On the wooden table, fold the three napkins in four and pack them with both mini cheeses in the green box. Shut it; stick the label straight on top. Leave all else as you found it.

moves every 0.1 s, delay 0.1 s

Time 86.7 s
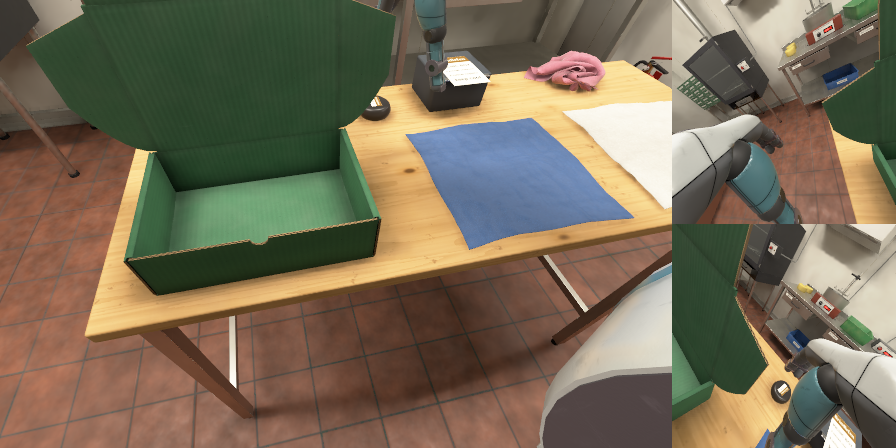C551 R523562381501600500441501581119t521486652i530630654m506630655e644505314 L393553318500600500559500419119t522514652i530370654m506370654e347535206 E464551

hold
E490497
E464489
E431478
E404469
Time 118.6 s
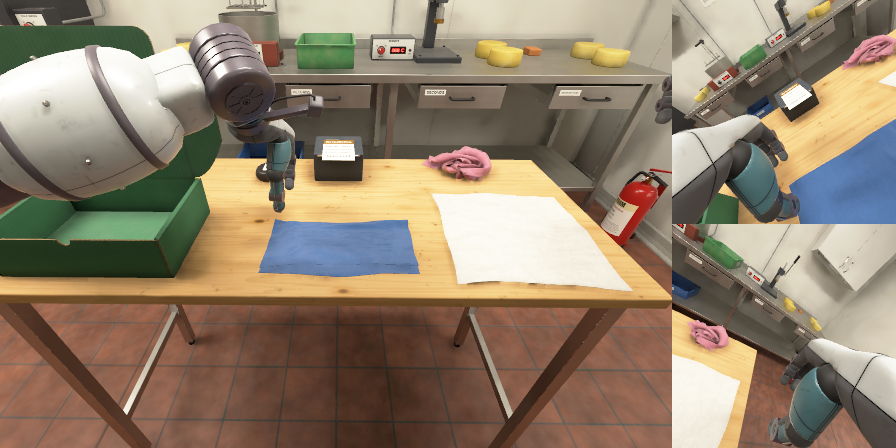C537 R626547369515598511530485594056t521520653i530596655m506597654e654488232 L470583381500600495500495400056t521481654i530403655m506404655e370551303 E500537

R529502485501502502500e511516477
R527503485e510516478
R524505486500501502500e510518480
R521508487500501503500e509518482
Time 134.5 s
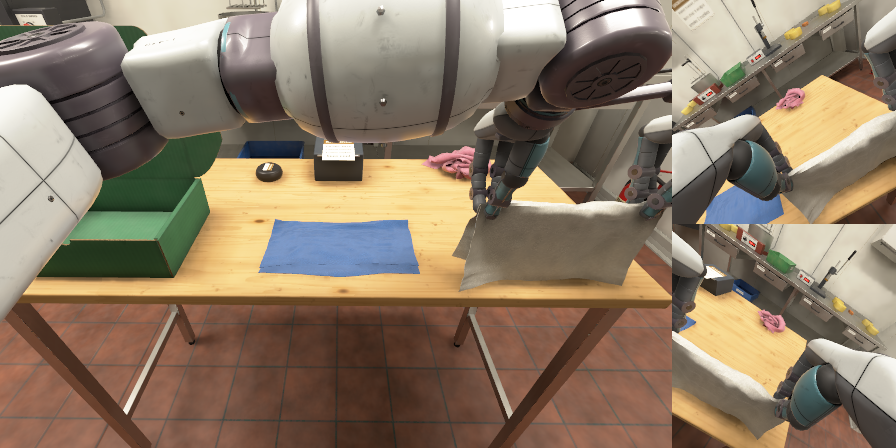C537 R609570352500600495500505600000t521544653i531561654m507558652e667542232 L552570352500600494500494400000t521453654i530437655m508439655e437526327 E500537

R500514514495500500500 L500513514496500500500
R500512516496500500500 L500513516496500500500
R499512517496500500500 L500512517496500500500e502506501
R500512517497500500500e495503519 L499513517497500500500e501505500
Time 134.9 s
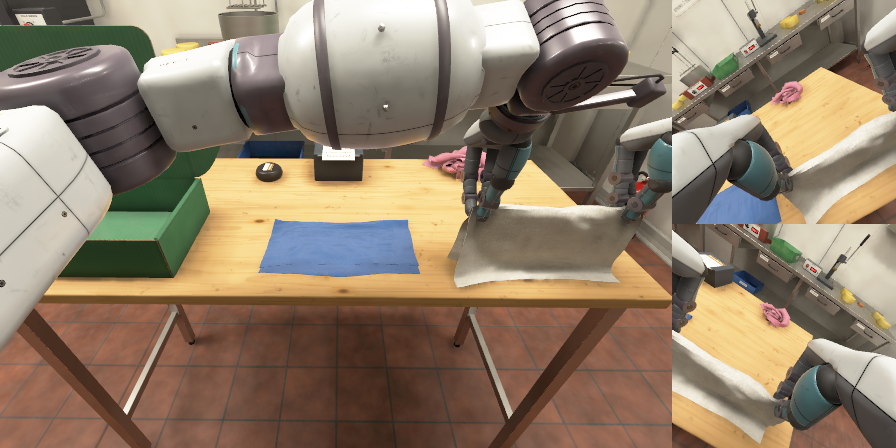C537 R609576358500599487500513599000t521544653i531561654m507558652e664545243 L552575359500599487500487401000t521453654i530437655m508439655e438530328 E500537

R500513516498500500500 L500513516
R500513515 L500512515
R500515513 L500514513500500500500
R500514514 L500514514
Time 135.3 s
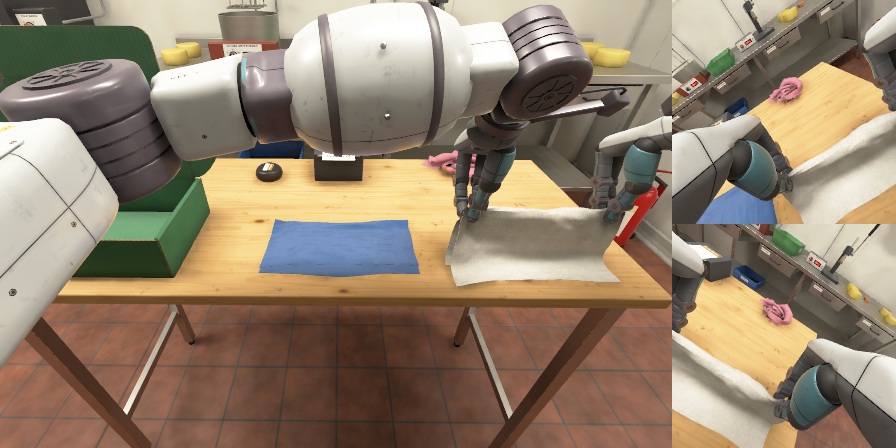C537 R609582365500599485500515599000t521544653i531561654m507558652e662547249 L552582365500599485500485401000t521453654i530437655m508439655e438534328 E500537

R500514514 L500515514
R500514514 L499515514
R500514514 L500514514
R500514514 L500513514e501505500
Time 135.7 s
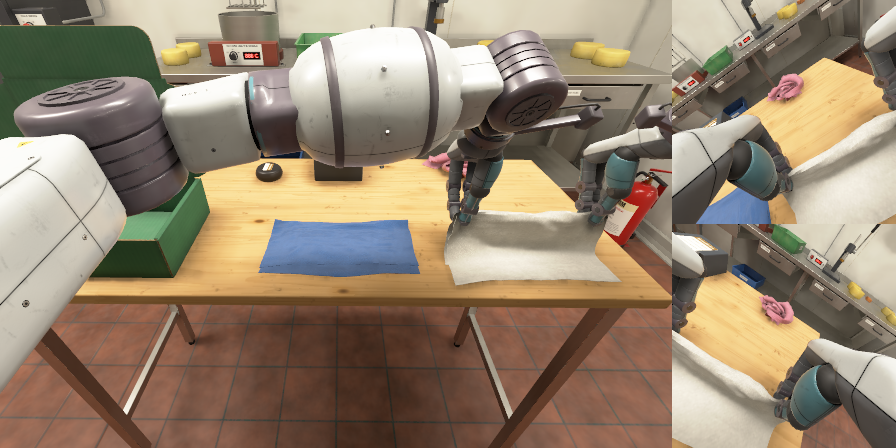C537 R609588371500599485500515599000t521544653i531561654m507558652e661550253 L552588371499599485500485401000t521453654i530437655m508439655e439538328 E500537

R501514515 L500514514e501504500
R500513515 L500513515
R500513514 L500513514
R500512514 L500512514
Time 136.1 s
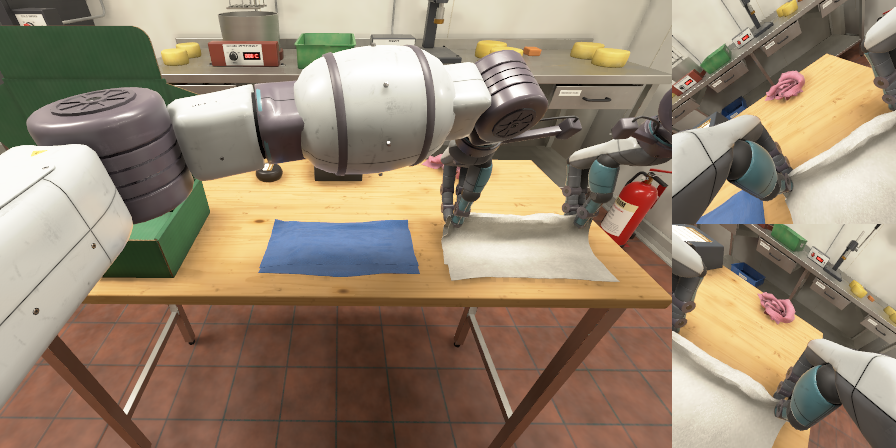C537 R609594377500599485500515599000t521544653i531561654m507558652e659551256 L552593377500599485500485401000t521453654i530437655m508439655e440539329 E500537

R500511512 L500511512i499524489
R500509510 L500509511
R500507507 L500506508
R499504505 L500504505
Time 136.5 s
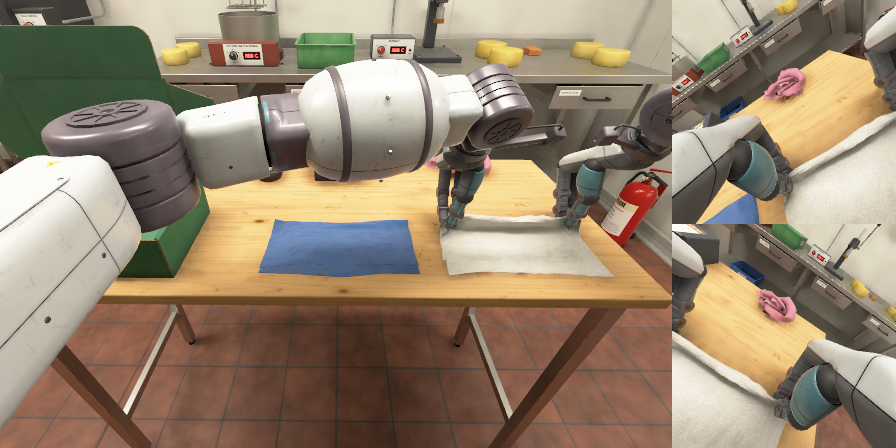C537 R609598382500599485500515599000t521544653i531561654m507558652e657554261 L552598382500599485500485401000t520454654i529438655m508439655e442543329 E500537

R500502503 L499502502
hold
hold
L500500500
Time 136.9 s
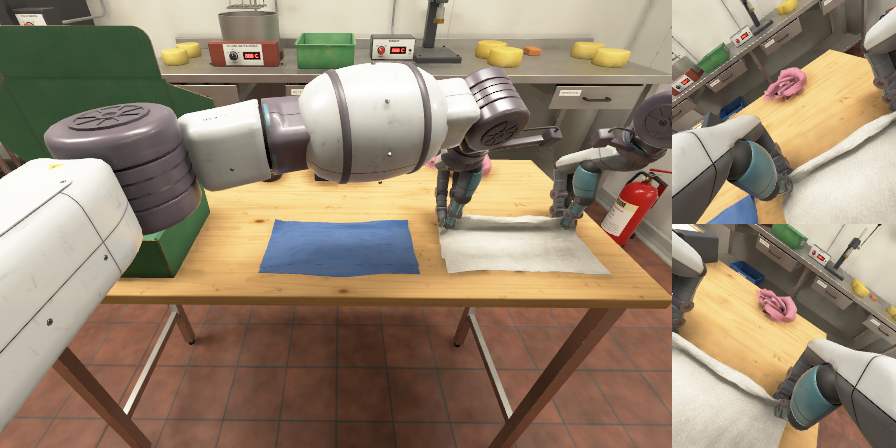C537 R609599383500599485500515599000t521544653i531561654m507558652e656554262 L552598383500599485500485401000t520454654i529438655m508439655e442543329 E500537

hold
Rt504533486i497479490m500496497 Lt505464484i499522490m499510494
Rt503519493i499496498m499507501 Lt504480492i500507497m498499498
Rt501493499i499520502m499526503 Lt502507498i500483501m498480500
Rt500475501i500531501m500532504 Lt501525500i500472501m498463503
Rt501469501i499530499m500524501 Lt502531500i500469500m499468501
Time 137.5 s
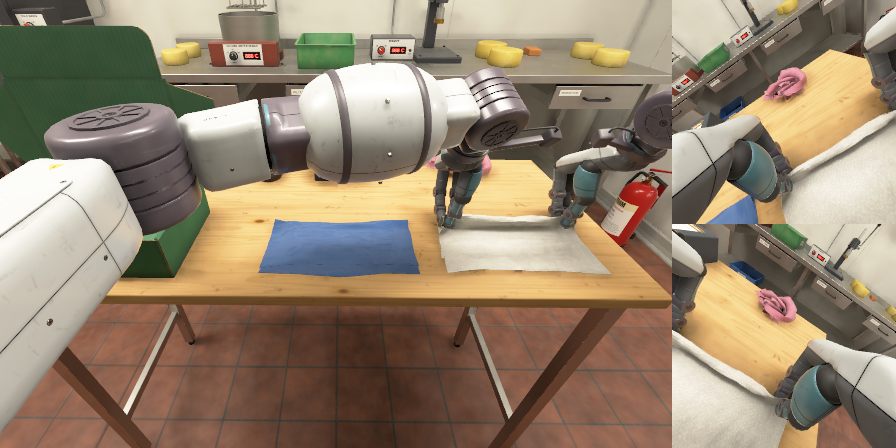C537 R609599383500599485500515599000t521547652i531565655m506566653e656554261 L552598383500599485500485401000t520453653i530436655m506434654e442543329 E500537

Rt500479501m500517500 Lt500522500m500483499
Rt500493500i499508499 Lt500508499i500489499
hold
Rt500501500
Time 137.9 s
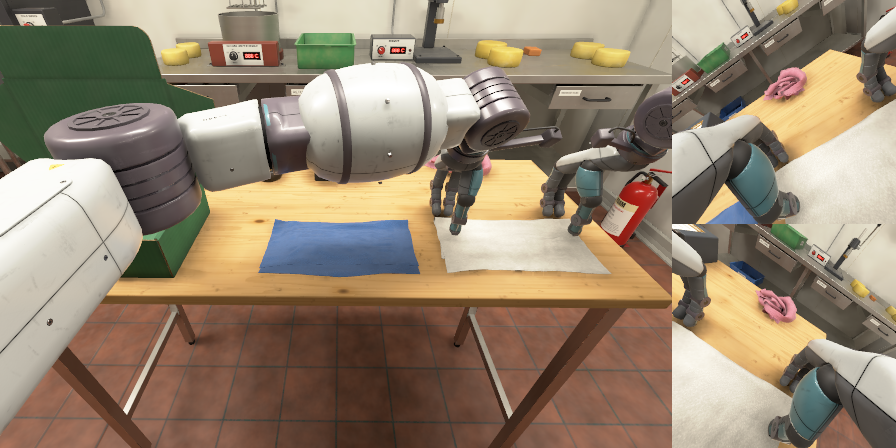C537 R609599383500599485500515599056t521519654i530595654m506596654e656554261 L552598383500599485500485401056t521481653i530405655m506404654e442543329 E500537

Lt500499500
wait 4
R500499500 L500499500
R500496501 L500496502
R500491502 L500491502
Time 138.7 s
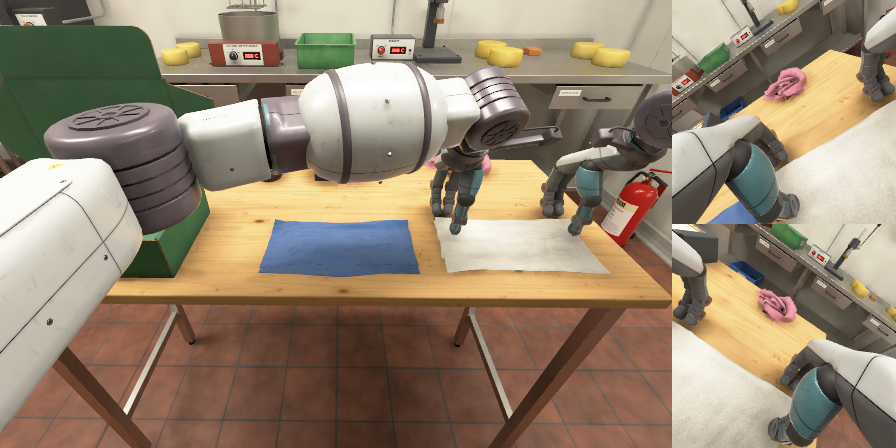C537 R609599383500599485500515599056t521520653i530596655m506596654e656554261 L552598383500599485500485401056t521480653i530404654m506404654e442543329 E500537

R500486501502500500500e502494497 L500487501502500500500
R500483499505500500500e504493493 L500484498504500500500
R500482495506500500500e506493489 L500482495506500500500
R500482492506500500500 L501481493506500500500e496486500
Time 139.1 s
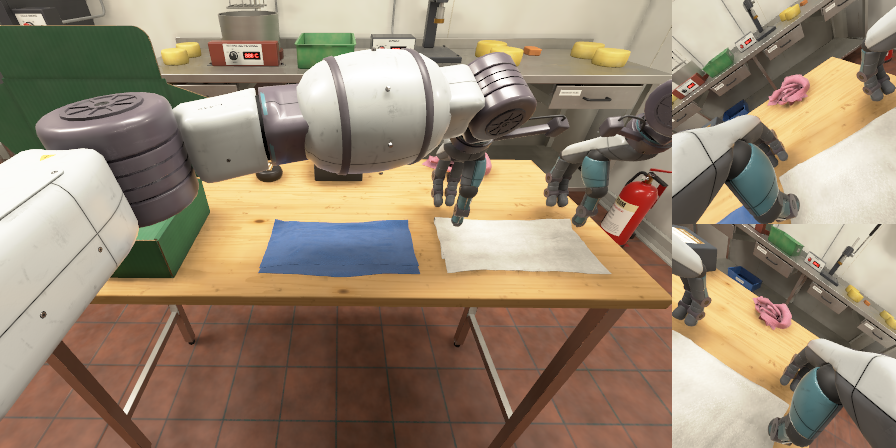C537 R609592383500600491500509600056t521520653i530596655m506596654e658552259 L552591383500600491500491400056t521480653i530404654m506404654e441539329 E500537

R500483489506500500500 L501483489506500500500e494485499
R500484488505500500500 L500483488506500500500
R500487488504500500500 L500487488504500500500
R499492490503500500500 L500492490503500500500
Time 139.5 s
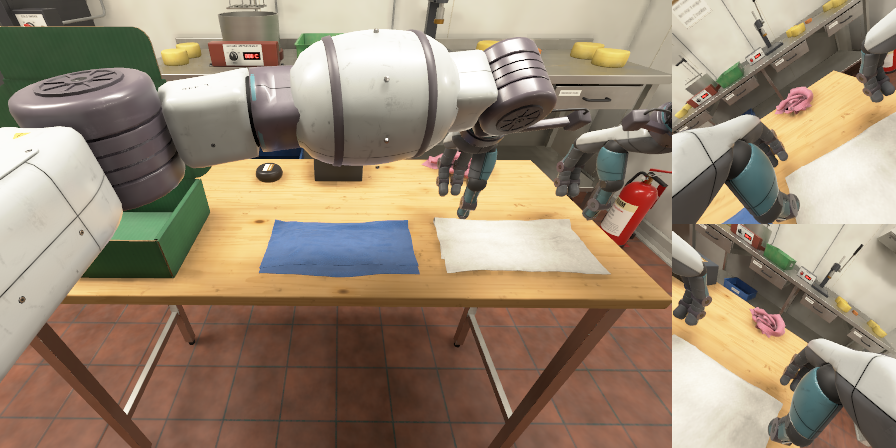C537 R609585378500600499500501600056t521520653i530596655m506596654e661549253 L552584379500600499500499400056t521480653i530404654m506404654e439534329 E500537

hold
hold
hold
R500500500 L500500500
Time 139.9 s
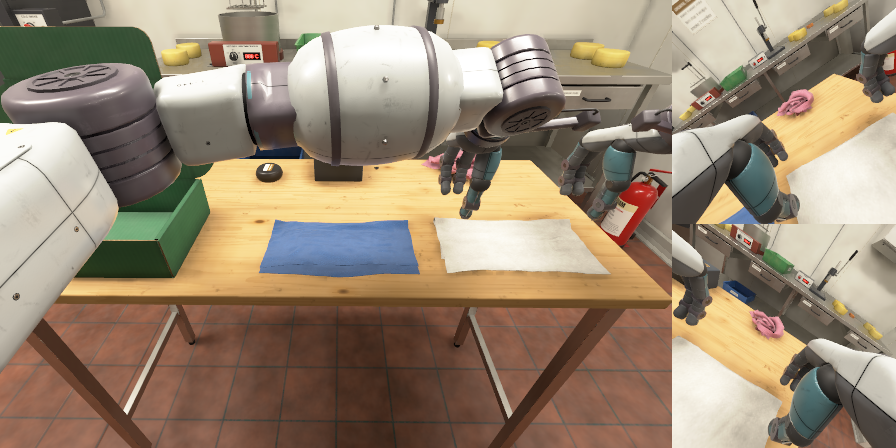C537 R609584377500600500500500600056t521520653i530596655m506596654e661549251 L552583377500600500500500400056t521480653i530404654m506404654e438534328 E500537

L500500498
R500499495 L500500495
R499500491 L500500492499500500500
R499501486499500500500 L500500487
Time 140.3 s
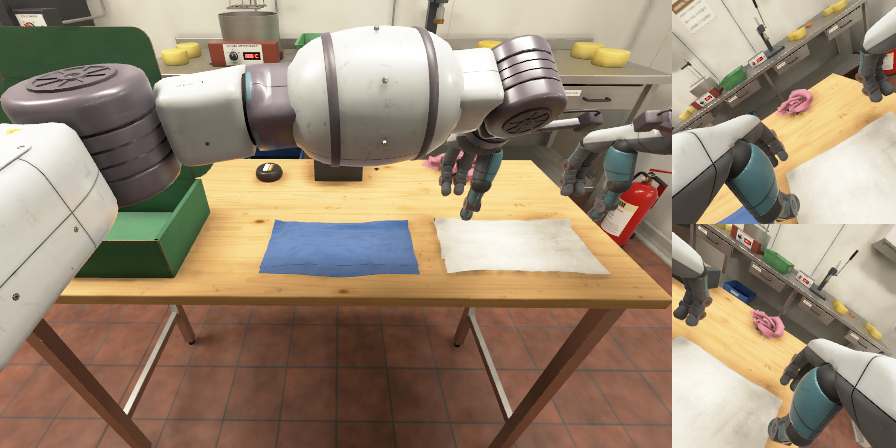C537 R609584376500600500500500600056t521520653i530596655m506596654e662549250 L552584376500600500500500400056t521480653i530404654m506404654e438534328 E500537

R499501483 L500501483499500500500
R498502479499500500500 L500502480499500500500
R497503477498500500500 L500503478498500500500e499499500
R498505474 L501505475e500499500
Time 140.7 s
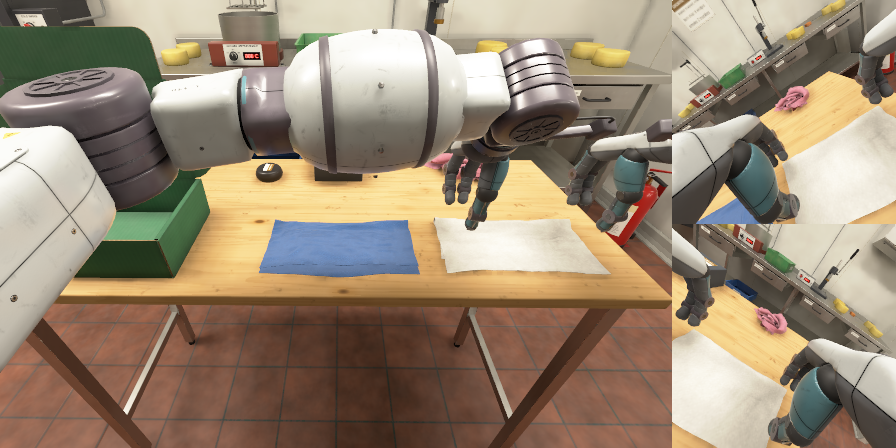C537 R608585368500600499500501600056t521520653i530596655m506596654e664548244 L552584368501600499500499400056t521480653i530404654m506404654e437535328 E500537

R498507473498500501500 L501507474498500501500e499501500
R498508474498500501500 L501508475497500501500
R498509476497500500500 L501509476
R498510478 L501511478498500500500
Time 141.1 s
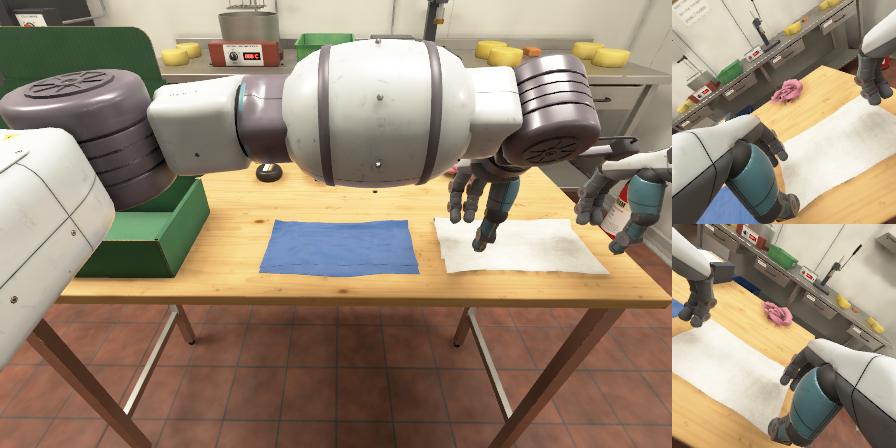C537 R607588357500600496500504600056t521520653i530596655m506596654e666546236 L553587358500600496500496400056t521480653i530404654m506404654e437535328 E500537

R499512480498500500500 L500512481497500500500
R499512482498500501500 L500512483
R499512483497500501500 L500512485498500500500e500505500
R500514486498500500500 L500514487e500505500
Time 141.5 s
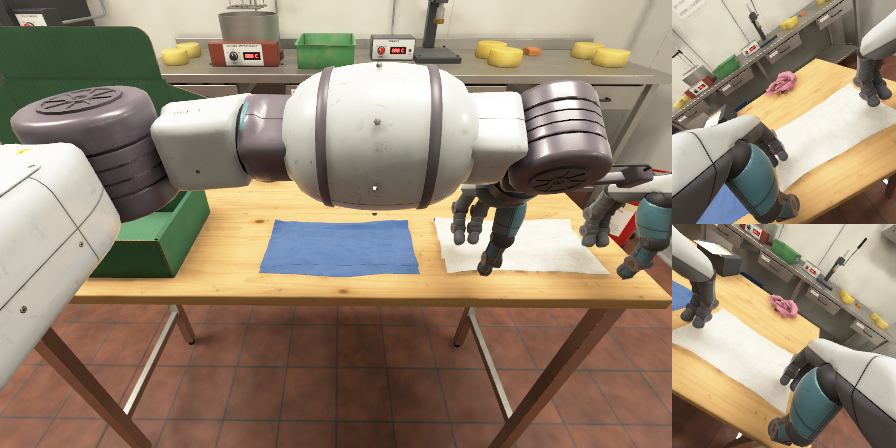C537 R607593347500600493501507600056t521520653i530596655m506596654e668544227 L553593348500600493500493400056t521480653i530404654m506404654e437539329 E500537

R500514490 L500514490e502506500
R500514493 L500515492
R500514494 L500514495
R500512495 L500511497
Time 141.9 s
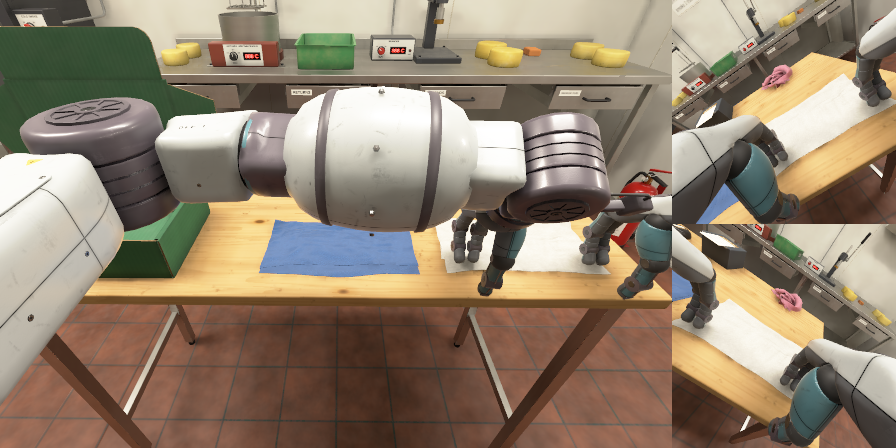C537 R607598344500600492501508600056t521520653i530596655m506596654e668543224 L553598345500600492500492400056t521480653i530404654m506404654e437542328 E500537

R500508497 L500508498
hold
hold
R500503500 Li500501500
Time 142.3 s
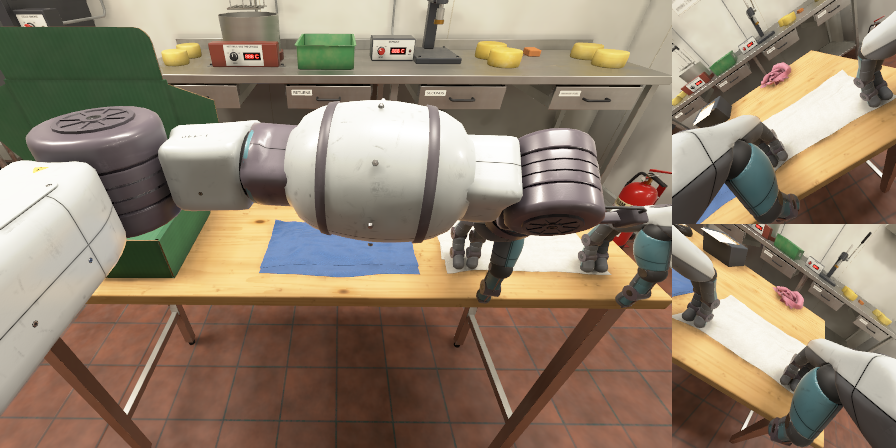C537 R607601343500600493501507600056t521520653i530596655m506596654e668543223 L553600345500600493500493400056t521480653i530403654m506404654e437544329 E500537

hold
R500503501
R500503502 L500502501
R500503504m501500500 L500502504
R500502506 L500502507
R500502508 L500502509i500500501
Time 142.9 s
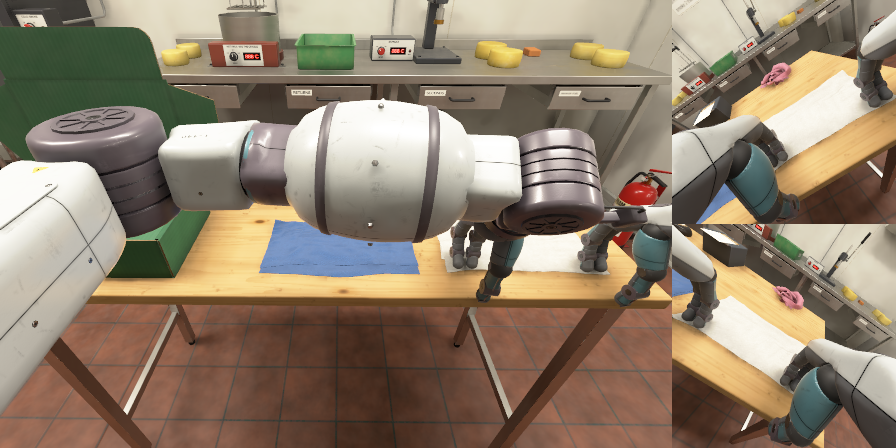C537 R607601343500600493501507600055t521520653i530595654m506596654e668543224 L553600345500600493500493400055t521480653i530405654m506404654e437544329 E500537

R500502509 L500502509
R500502510i501502501 L500502509i500498501
R500502510i501503501 L500502509
R500502509m499501501 L500502509i500496500e500497500
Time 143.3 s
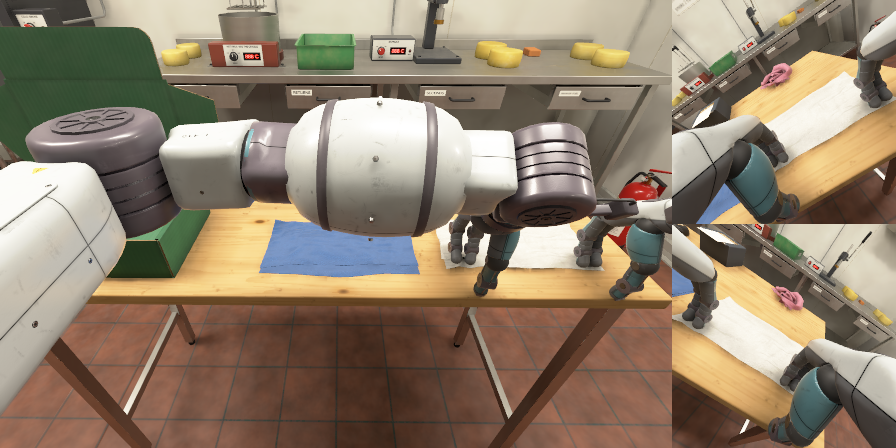C537 R607601347500600493501507600055t521520653i530594655m506596654e668545227 L553600348500600493500493400054t521480653i530407655m506404654e437544329 E500537

R501502507 L500502508
R501502505i500504500m499500500 L500502506i500496500
L500502503i501496500
hold
